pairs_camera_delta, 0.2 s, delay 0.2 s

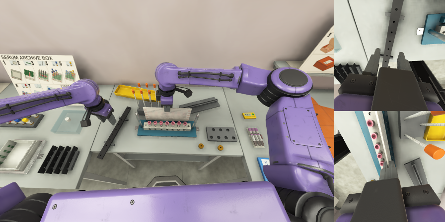R 1 -12 601, 1 56 83, 3 -83 56, 2. L -287 47 599, -1 56 83, 96 24 -15, 44. Base. Head -3 56. Camera 647, 0 -56 -83

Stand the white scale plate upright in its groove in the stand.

R: position x=+0 y=+7 z=+10 rotation rx=+0.0 ry=+0.1 rz=+0.1 grip=-2 | L: position x=+0 y=+0 z=+0 | base forward=+0 left=+0 turn_left=+0.0 | head pan=+0.0 tilt=-0.1
